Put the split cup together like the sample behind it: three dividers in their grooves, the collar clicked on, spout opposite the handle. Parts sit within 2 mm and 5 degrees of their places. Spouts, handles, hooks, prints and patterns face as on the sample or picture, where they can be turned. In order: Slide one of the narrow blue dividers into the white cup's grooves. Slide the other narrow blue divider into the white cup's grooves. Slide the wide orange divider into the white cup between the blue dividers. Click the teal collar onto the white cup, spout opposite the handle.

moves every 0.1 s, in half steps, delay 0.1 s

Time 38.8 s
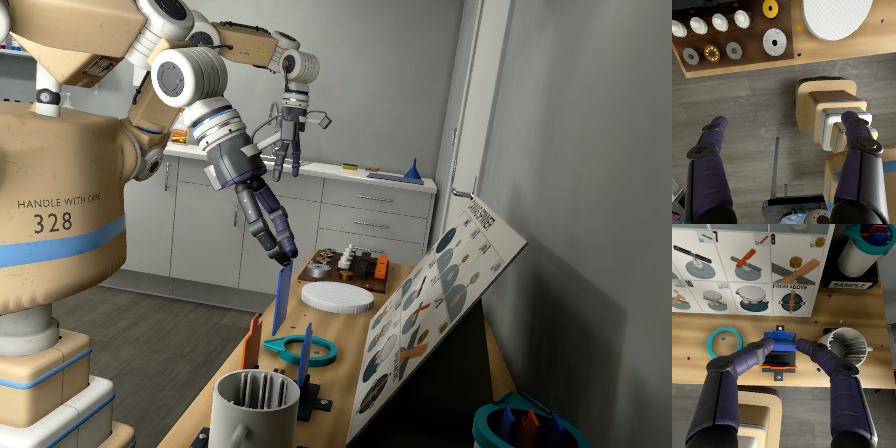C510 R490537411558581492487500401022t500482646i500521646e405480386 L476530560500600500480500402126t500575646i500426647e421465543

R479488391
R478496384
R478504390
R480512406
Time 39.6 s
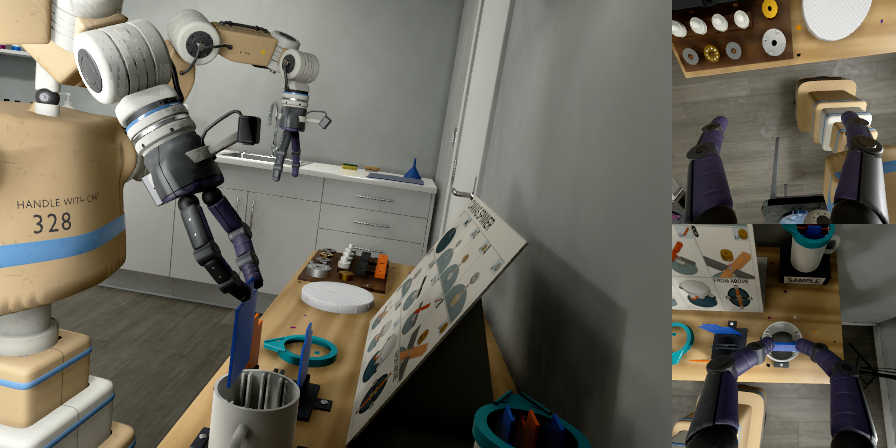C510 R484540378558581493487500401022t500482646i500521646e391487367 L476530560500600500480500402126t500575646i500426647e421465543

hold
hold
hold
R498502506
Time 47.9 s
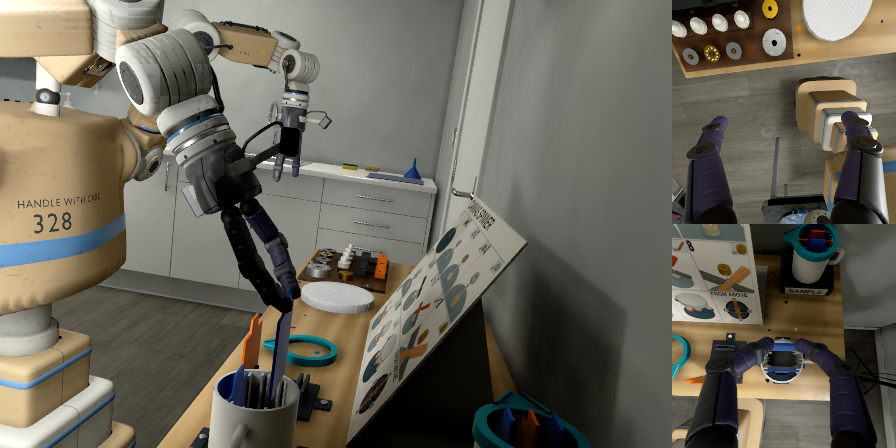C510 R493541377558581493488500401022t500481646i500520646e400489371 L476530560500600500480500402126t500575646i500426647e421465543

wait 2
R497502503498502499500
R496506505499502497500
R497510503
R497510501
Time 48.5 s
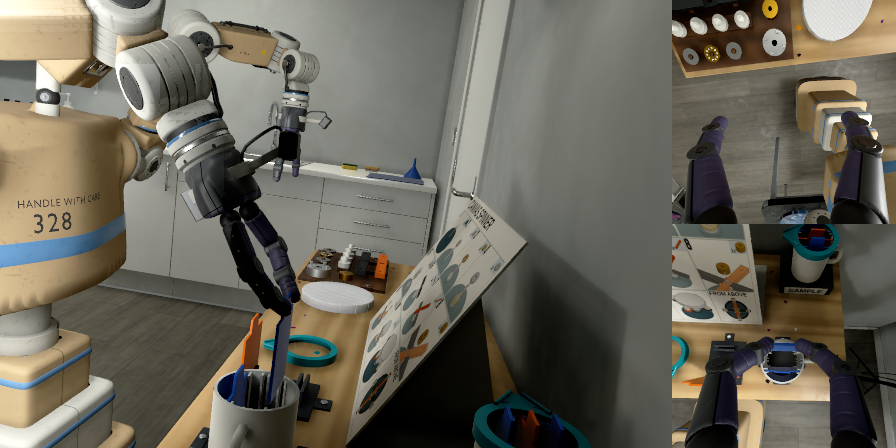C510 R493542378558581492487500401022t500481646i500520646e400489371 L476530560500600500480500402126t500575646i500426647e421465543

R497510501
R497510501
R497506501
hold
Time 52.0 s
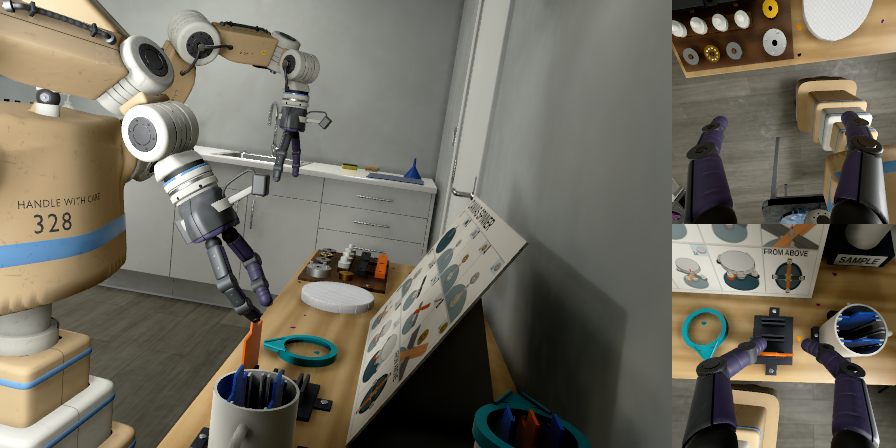C510 R483556411558581492488500401039t500472646i500528647e406487379 L476530560500600500480500402126t500575646i500426647e421465543

R494500511
hold
hold
R498508499
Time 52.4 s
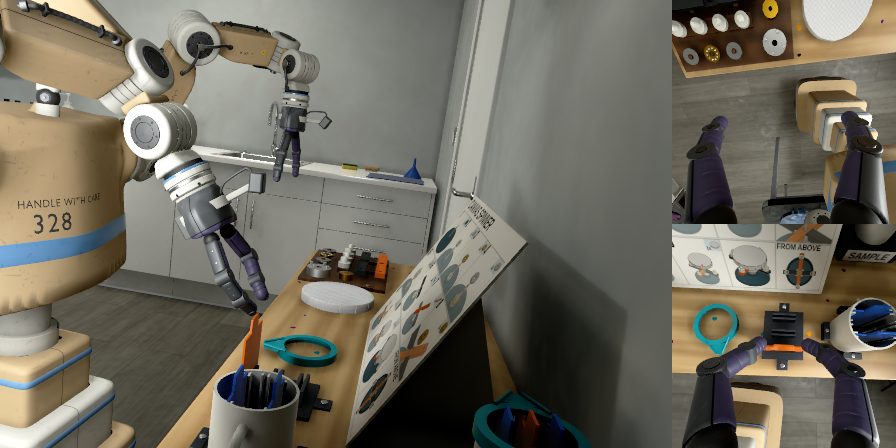C510 R482556416558581493488500401039t500472646i500528647e407486381 L476530560500600500480500402126t500575646i500426647e421465543

R498520499
R498528499
R498526499
R498518499
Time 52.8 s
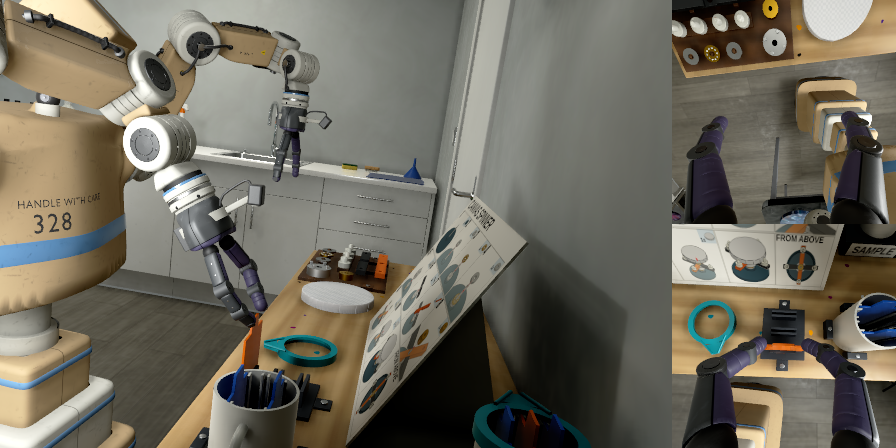C510 R482561416558581493488500401039t500472646i500528647e408488381 L476530560500600500480500402126t500575646i500426647e421465543

hold
R497500501
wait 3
Rt500512500i500488500
Rt500503499i500495499
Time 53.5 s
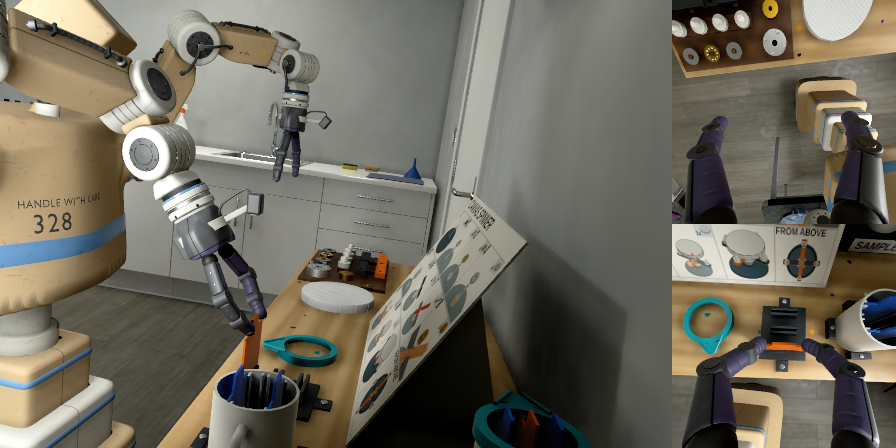C510 R482563415558581493488500401039t500472646i500528647e409489380 L476530560500600500480500402126t500575646i500426647e421465543

Rt500504500i500496500
Rt500501500i500499500
Rt500506499i500493498
Rt500510497i500486496
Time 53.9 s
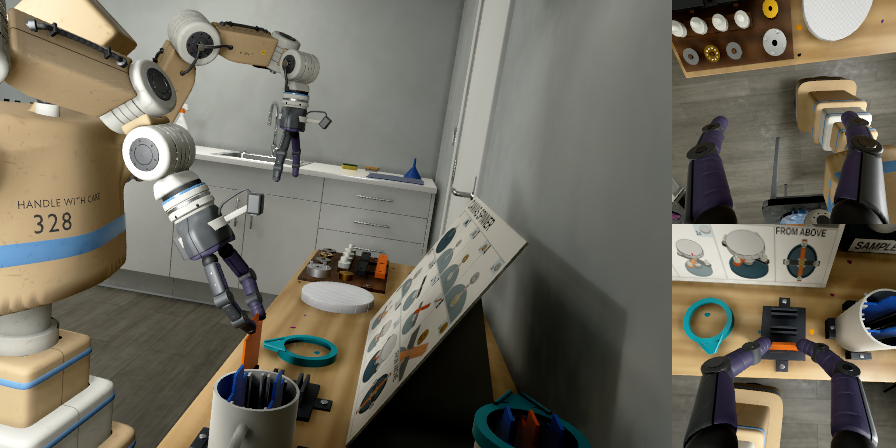C510 R482563416558581493488500401028t500477646i500522647e409489380 L476530560500600500480500402126t500575646i500426647e421465543

Rt500501500i500498500
Rt500504499i500493498
Rt500508497i500487496
Rt500511496i500484494
R498490499
R498474499t500511496i500484494
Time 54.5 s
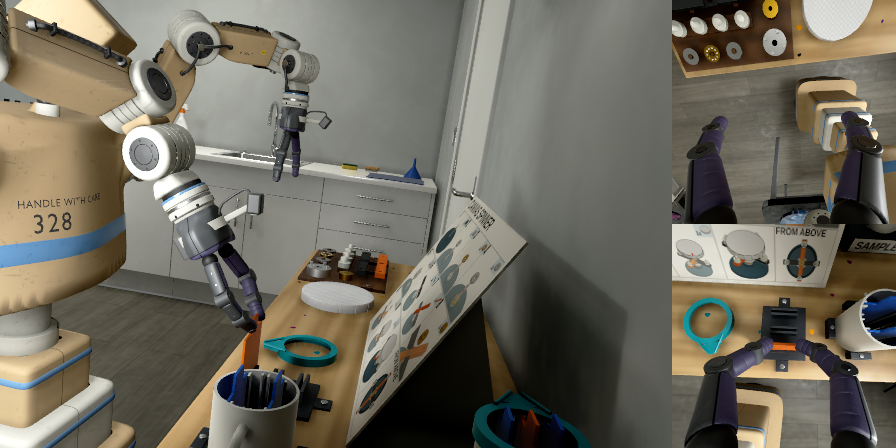C510 R482563415558581493488500401023t500480646i500520646e409489380 L476530560500600500480500402126t500575646i500426647e421465543

R497446501
R497416501
R499396496
R500388487
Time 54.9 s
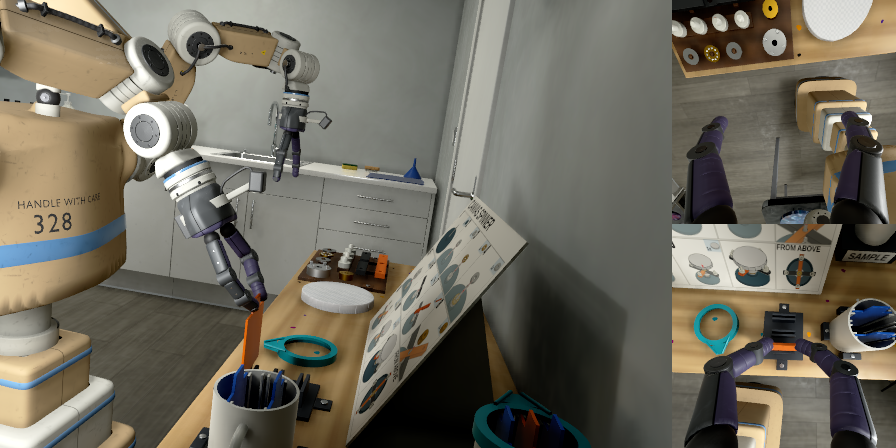C510 R482553415558581493488500401022t500480645i500519646e406485381 L476530560500600500480500402126t500575646i500426647e421465543

R505408463
R511442427e471492479
R518476396e477512462
R519492386e481522457
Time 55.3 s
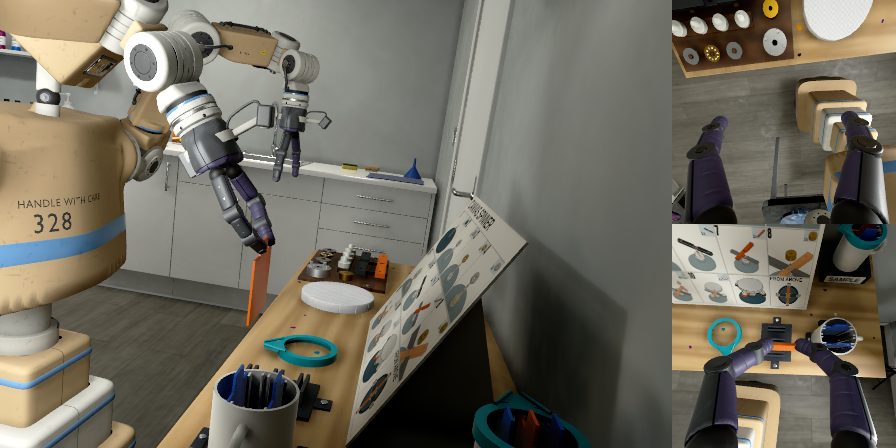C510 R483535408558581493488500401022t500480645i500519646e399480380 L476530560500600500480500402126t500575646i500426647e421465543

R518500385e486526461
R517506393
R513518415
R507530450
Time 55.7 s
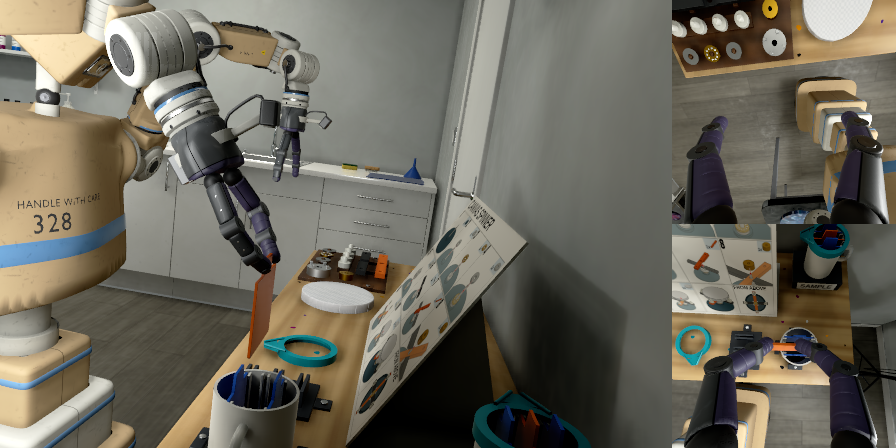C510 R487535385558582494488500401022t500480645i500519646e396485372 L476530560500600500480500402126t500575646i500426647e421465543

R500530481
R499520497
hold
R497500503
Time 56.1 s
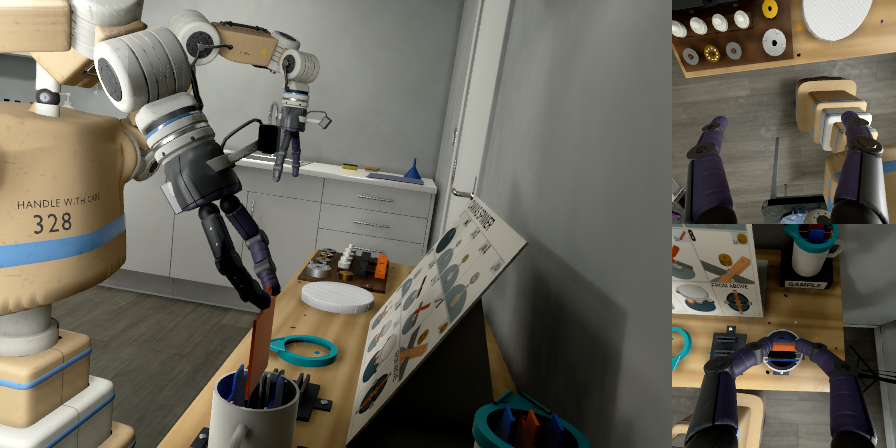C510 R488541378558581493488500401022t500480645i500519646e395489368 L476530560500600500480500402126t500575646i500426647e421465543

hold
hold
hold
R499498504
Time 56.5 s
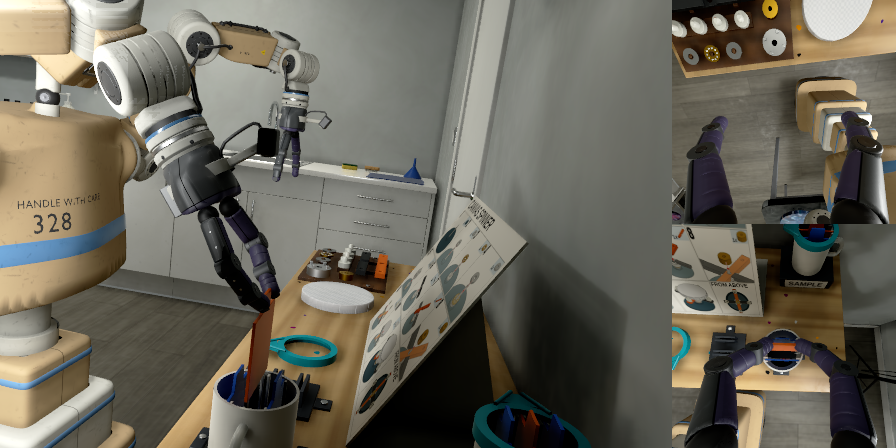C510 R488542378558581493488500401022t500480645i500519646e395489368 L476530560500600500480500402126t500575646i500426647e421465543

R499502504499500497500
R497506503
R497510501
R497512503
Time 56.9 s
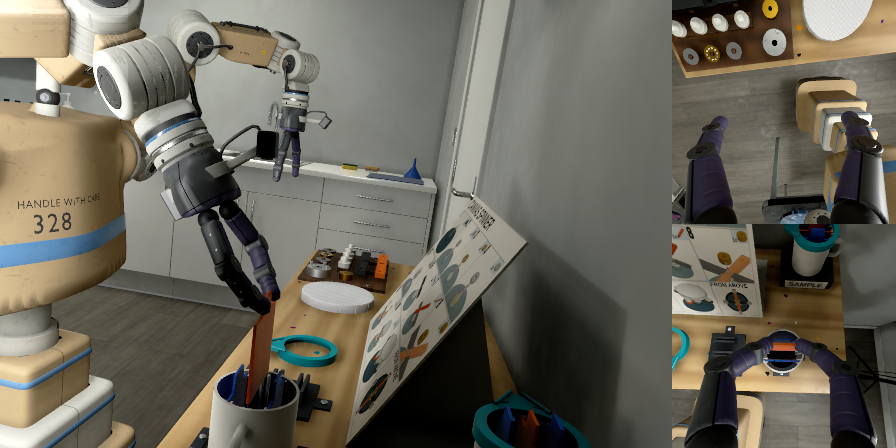C510 R488543378559581493488500401022t500480645i500519646e395489368 L476530560500600500480500402126t500575646i500426647e421465543

R497512501
R497508501
hold
hold
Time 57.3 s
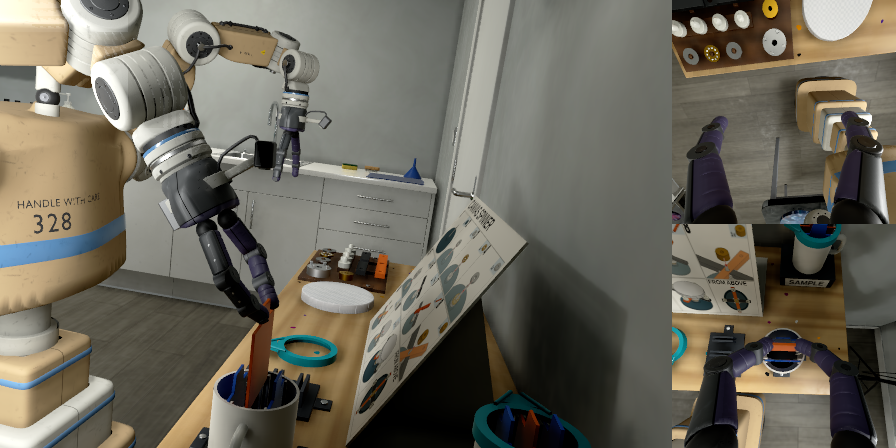C510 R488545378559580493488500401022t500480645i500519646e395491367 L476530560500600500480500402126t500575646i500426647e421465543

R497516501
R497534501
R498556499
R498568499
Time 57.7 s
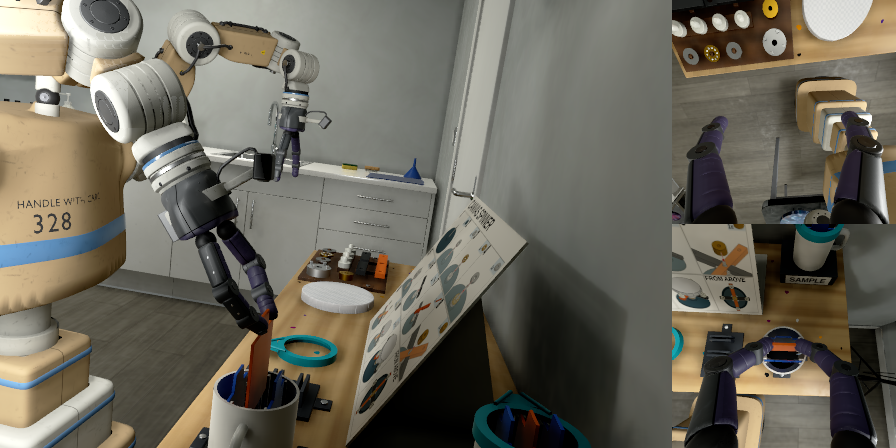C510 R488549378559580493488500401022t500480645i500519646e396492366 L476530560500600500480500402126t500575646i500426647e421465543

R498568499
R497558501
R497546501
R497534501
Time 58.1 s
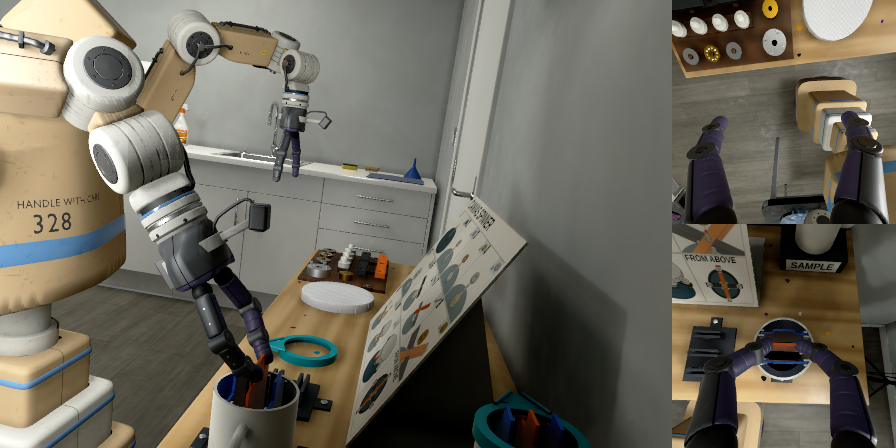C510 R488561378559580493488500401022t500480645i500520646e397498363 L476530560500600500480500402126t500575646i500426647e421465543

R497520501
R497508501
R497502501
R497498501
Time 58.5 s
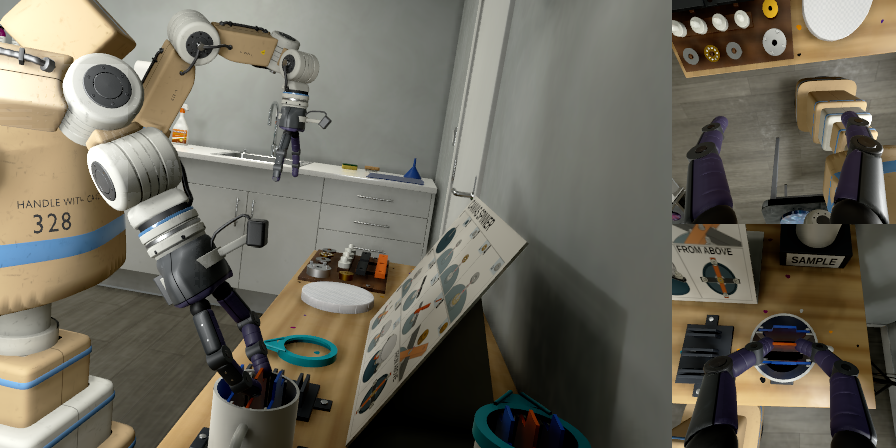C510 R488564378559580493488500401023t500480645i500520646e397500362 L476530560500600500480500402126t500575646i500426647e421465543

R497498501
R497498501
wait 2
R497498501t500505499i500492498
R497496501t500499500i500499500
Rt500498500i500502500
R497492501t500496500i500504500
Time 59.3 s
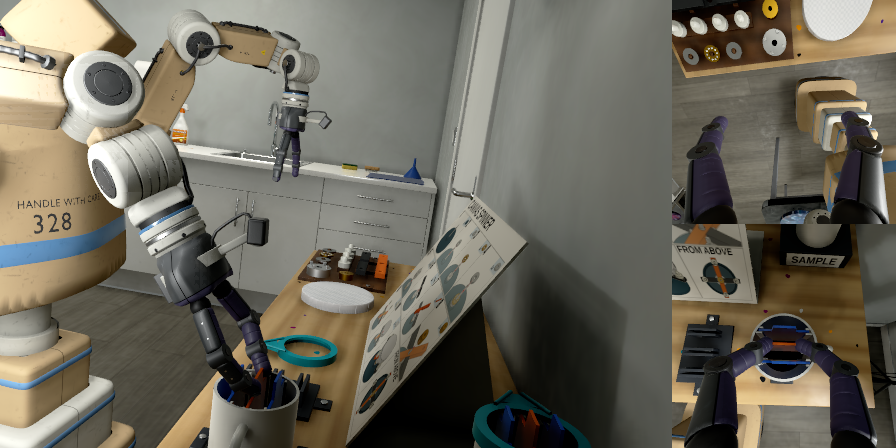C510 R488563378559581493488500401025t500479646i500520646e397499362 L476530560500600500480500402126t500575646i500426647e421465543

R497478501t500490500i500511500
R498462506500498500500t500477500i500523500e502478513
R503452529500490500500t500468500i500532500
R507454553500482500500t500466500i500535500
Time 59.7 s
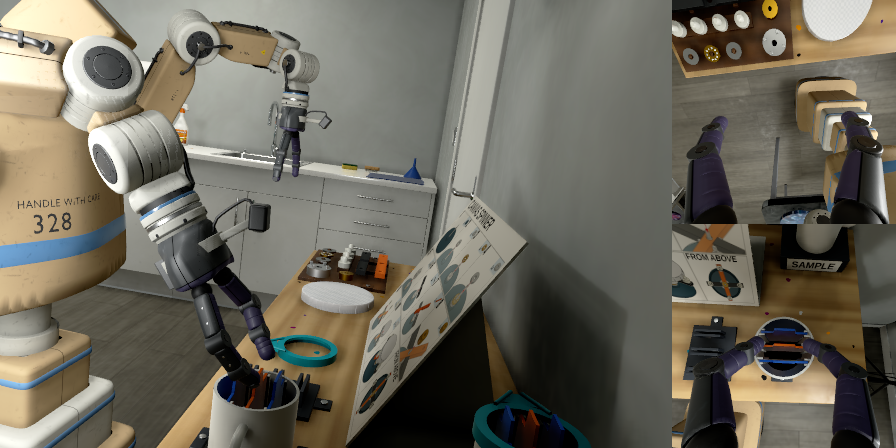C510 R488559379559581493489500401054t500464646i500534647e397497363 L476530560500600500480500402126t500575646i500426647e421465543

R510470578499472502500
R511486593499466502500
R512498602499462502500
R514502605500462500500
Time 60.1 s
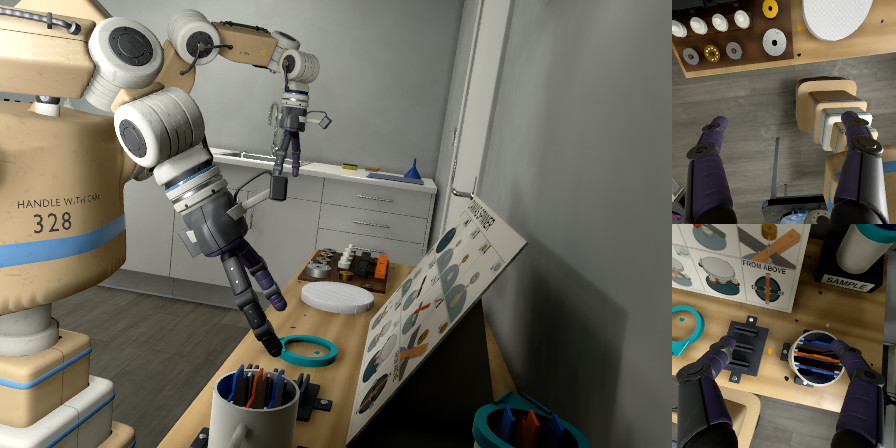C510 R491554395558581505509499400112t500435646i500564647e400493368 L476530560500600500480500402126t500575646i500426647e421465543

R513510607500462500500
R512518604502464501500
R514526605502466501500
R513536600502468501500e547514542
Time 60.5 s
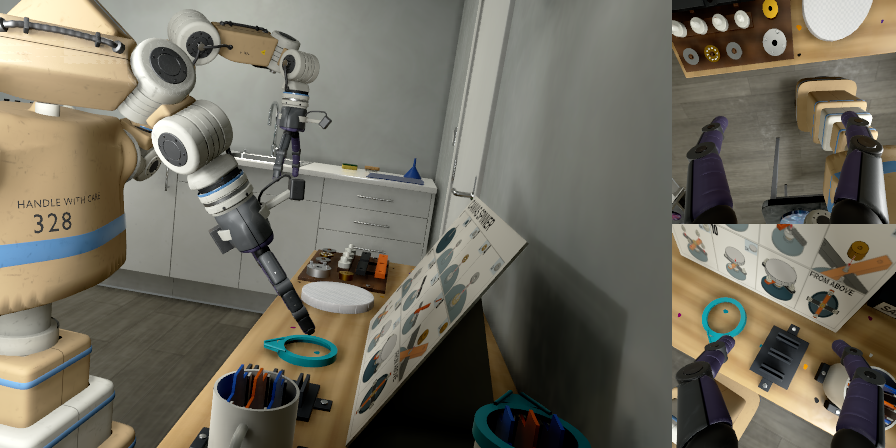C510 R494557417554582520535499406113t500435646i500564647e408494374 L476530560500600500480500402126t500575646i500426647e421465543

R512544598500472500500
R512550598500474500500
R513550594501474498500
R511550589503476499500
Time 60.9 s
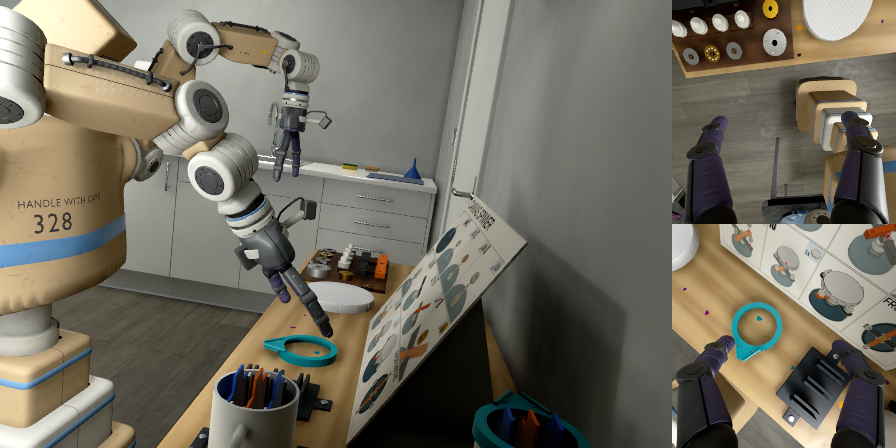C510 R497567437549582530552500415113t500435646i500564647e417497383 L476530560500600500480500402126t500575646i500426647e421465543

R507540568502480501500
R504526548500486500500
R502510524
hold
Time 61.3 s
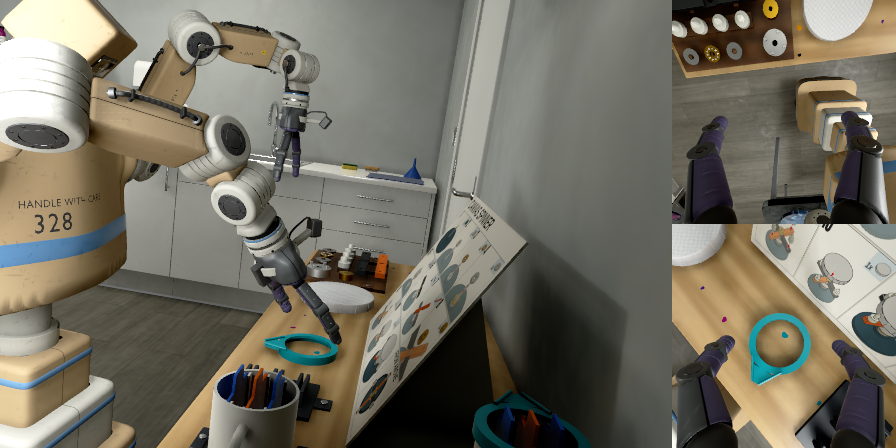C510 R499575450544582536563500422113t500435646i500564647e425502391 L476530560500600500480500402126t500575646i500426647e420465543

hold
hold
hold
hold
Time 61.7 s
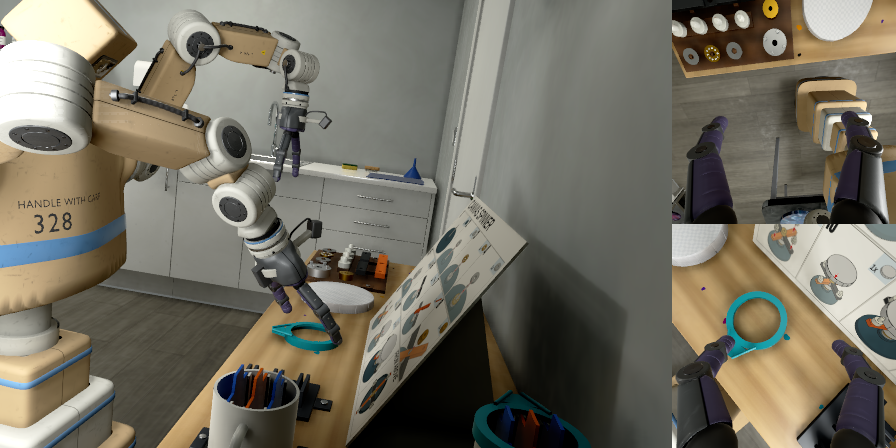C510 R499575451544582536563500422113t500435646i500564647e425503392 L476530560500600500480500402126t500575646i500426647e420465543

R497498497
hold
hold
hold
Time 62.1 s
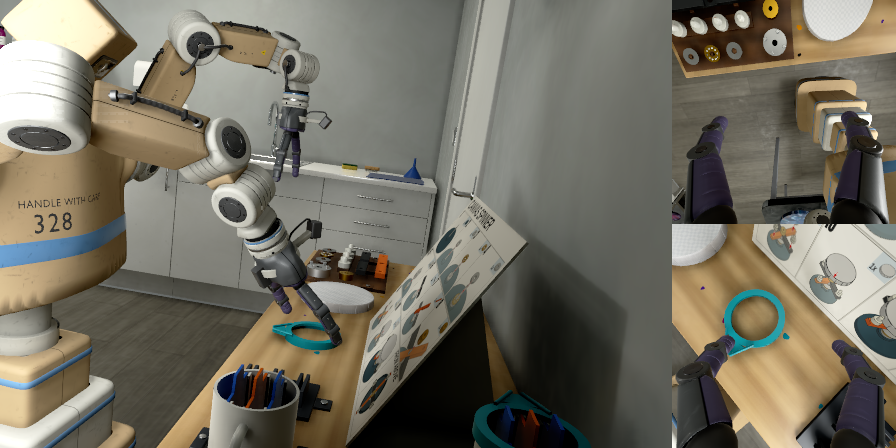C510 R499575450544582536563500422113t500435646i500564647e425503392 L476530560500600500480500402126t500575646i500426647e421465543

R500500519
R501506539
R504514567
R505520580
R502528565
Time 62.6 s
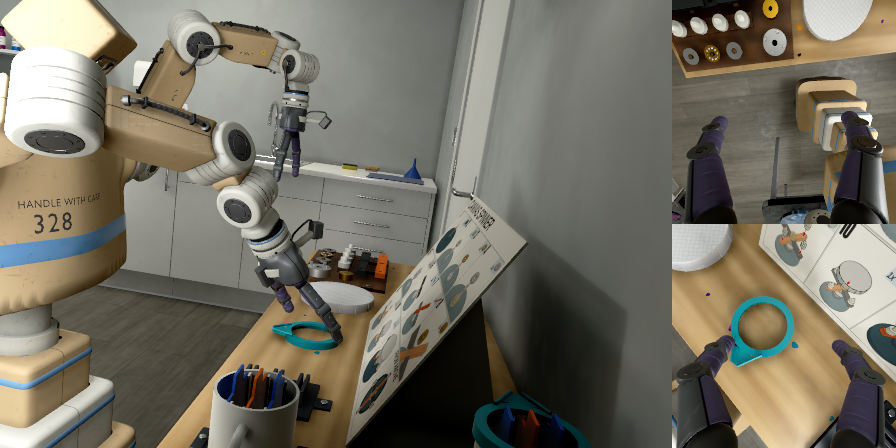C510 R500576457544582536563500422113t500435646i500564647e428504397 L476530560500600500480500402126t500575646i500426647e421465543

R500532530501502498500
R497532508
R498526499
R497516497
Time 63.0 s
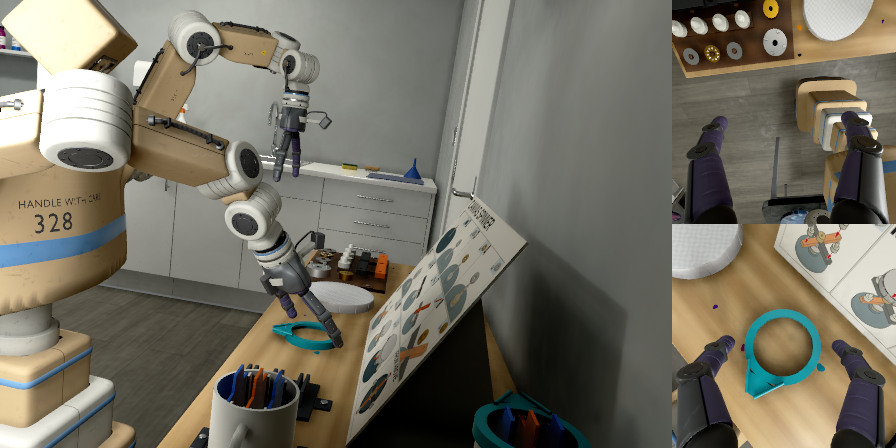C510 R501583466545582535562500422113t500435646i500564647e431508404 L476530560500600500480500402126t500575646i500426647e421465543

hold
R496500499
hold
Rt500507500i500494500
Rt500513500i500488500
hold
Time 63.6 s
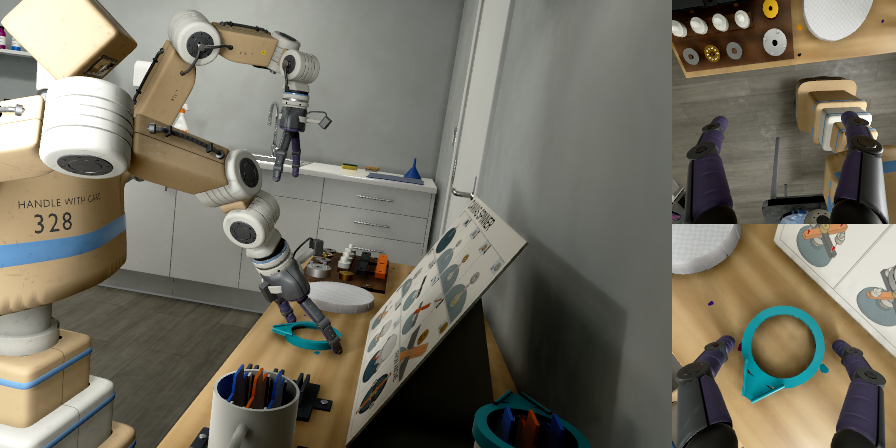C510 R501585466545582536562500422113t500435646i500565647e431510404 L476530560500600500480500402126t500575646i500426647e421465543

Ri500488500
Rt500506500i500487500
Rt500505500i500487500
Rt500502501i500498501
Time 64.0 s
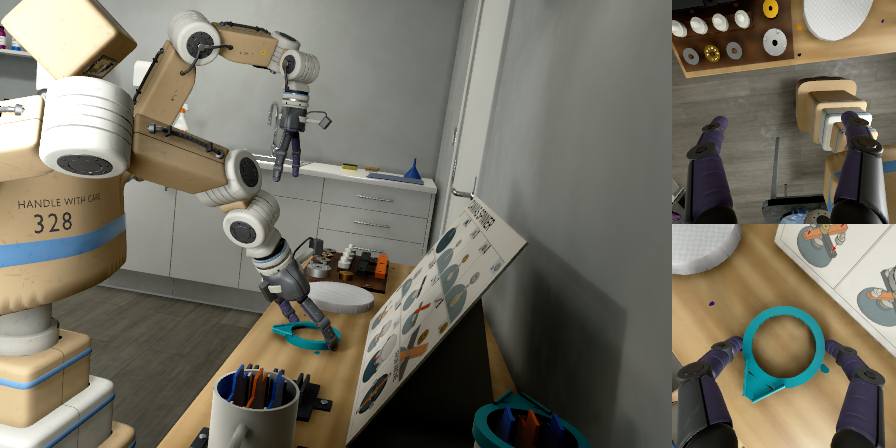C510 R501585466545582536562500422091t500446646i500553646e431509404 L476530560500600500480500402126t500575646i500426647e421465543

Rt500516501i500470498
Rt500537496i500443484
Rt500553487i500426466
R497498497t500553486
R496484494499502502500t500557482i500427462
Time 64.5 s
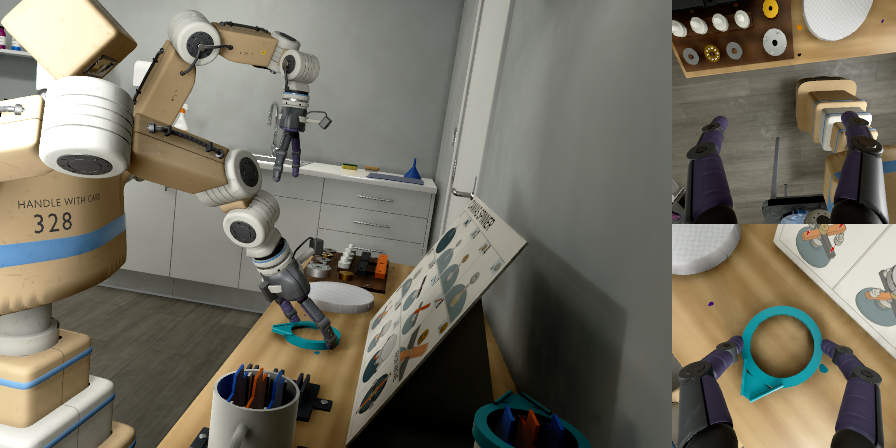C510 R501585466545582536562500422085t500447646i500548646e431509404 L476530560500600500480500402126t500575646i500426647e421465543

R496462488500506500500
R492434468500516500500
R488416445500526500500
R486406431500532500500
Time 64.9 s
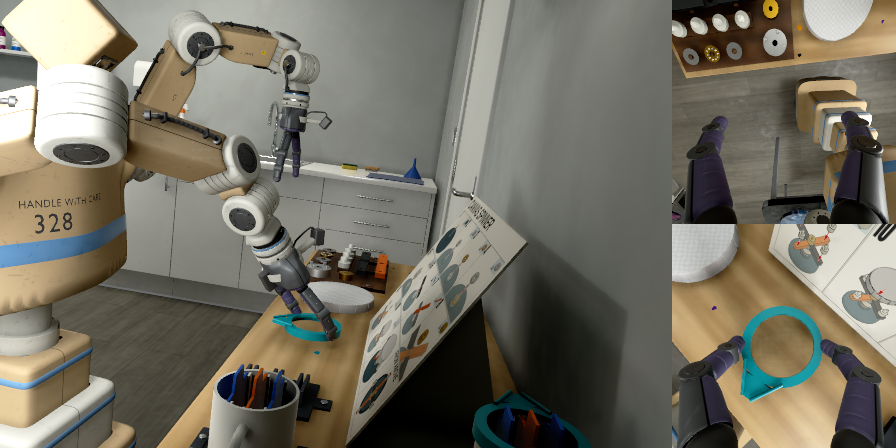C510 R501579463547582534558500419084t500447646i500548646e429505402 L476530560500600500480500402126t500575646i500426647e421465543

R488406428500534500500
R488418428499536502500
R489432430499538502500
R489450430500540500500
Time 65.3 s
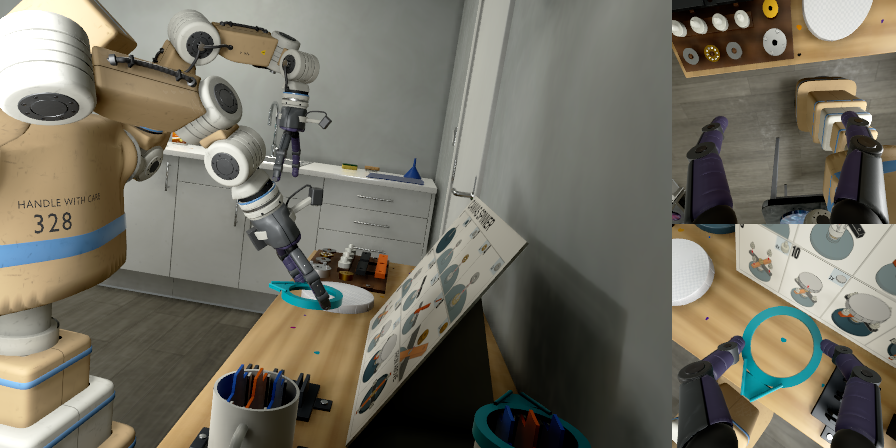C510 R499561449553582522538500407084t500447646i500548646e422494396 L476530560500600500480500402126t500575646i500426647e421465543

R487468436500540500500
R489482437500540500500
R490490439497540501500
R489498441497538501500
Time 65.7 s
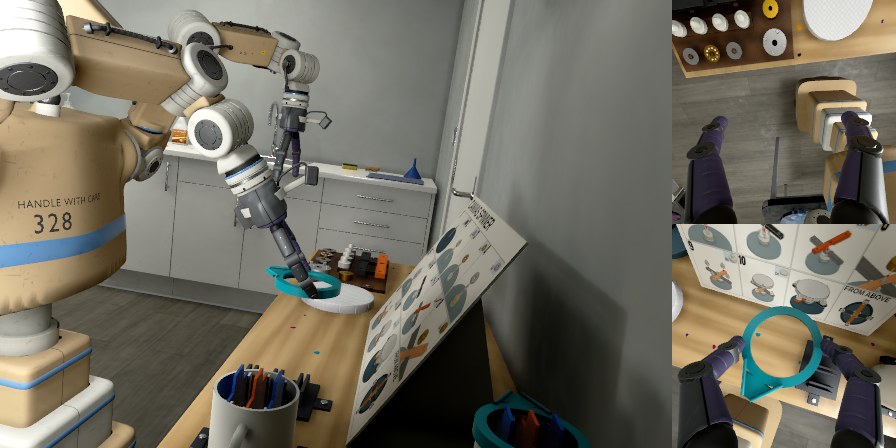C510 R497554435557582507511501401084t500447646i500548646e418489393 L476530560500600500480500402126t500575646i500426647e421465543

R490498444500538500500e495490507
R489498441500540500500e497492508
R489496441500540500500
R491498442498540499500
